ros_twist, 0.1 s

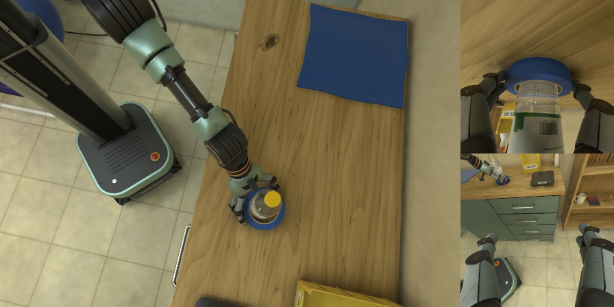R 478 -325 1032, 52 68 -52, 77 -63 -6, 126, tips 0 -75 146, 12 74 147, -12 74 147. L 650 349 882, 58 6 -81, -11 99 -1, 101, tips 0 62 146, 12 -53 147, -12 -58 147. Camera 663 251 1608, -23 15 -96, 54 84 0

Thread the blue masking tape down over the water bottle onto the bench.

right_twist: {linear: {x: 0.000, y: 0.000, z: 0.000}, angular: {x: 0.00, y: 0.00, z: 0.00}}
right_gripper: {position: 0.126}
right_thumb: {thumb_x: 0.000, thumb_y: 0.000, thumb_z: 0.000}
right_index: {index_x: 0.000, index_y: 0.000, index_z: 0.000}
right_middle: {middle_x: 0.000, middle_y: 0.000, middle_z: 0.000}
left_twist: {linear: {x: 0.000, y: 0.000, z: 0.000}, angular: {x: 0.00, y: 0.00, z: 0.00}}
left_gripper: {position: 0.102}
left_thumb: {thumb_x: 0.000, thumb_y: 0.028, thumb_z: -0.001}
left_index: {index_x: 0.000, index_y: -0.016, index_z: -0.001}
left_middle: {middle_x: 0.000, middle_y: -0.027, middle_z: -0.002}
